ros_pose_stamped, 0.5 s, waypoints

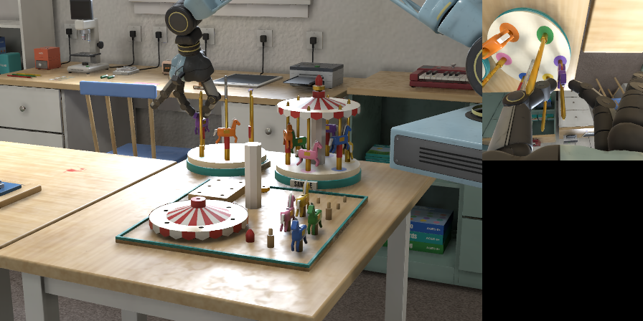R 945 44 160, 16 -27 -95, 94 33 7, 21, tips 0 -23 176, 30 123 159, 0 21 178, -30 123 158. Base. Camera -646 1410 575, 70 -67 -26, -70 -72 -1
pose: {position: {x: 0.9451, y: 0.0439, z: 0.1595}, orientation: {x: 0.576, y: 0.802, z: -0.061, w: 0.147}}
gripper: {position: 0.0206}
thumb: {thumb_x: 0.0000, thumb_y: -0.0230, thumb_z: 0.1760}
index: {index_x: 0.0303, index_y: 0.1225, index_z: 0.1590}
middle: {middle_x: 0.0000, middle_y: 0.0209, middle_z: 0.1780}
ring: {ring_x: -0.0303, ring_y: 0.1230, ring_z: 0.1582}
base: {forward: 0.0000, left: 0.0000, turn_left: 0.000}

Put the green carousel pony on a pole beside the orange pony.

pose: {position: {x: 0.8878, y: 0.0659, z: 0.2413}, orientation: {x: 0.573, y: 0.805, z: -0.058, w: 0.142}}
gripper: {position: 0.0226}
thumb: {thumb_x: 0.0000, thumb_y: -0.0232, thumb_z: 0.1759}
index: {index_x: 0.0303, index_y: 0.1253, index_z: 0.1562}
middle: {middle_x: 0.0000, middle_y: 0.0222, middle_z: 0.1783}
ring: {ring_x: -0.0303, ring_y: 0.1242, ring_z: 0.1572}
base: {forward: -0.0002, left: 0.0000, turn_left: 0.000}
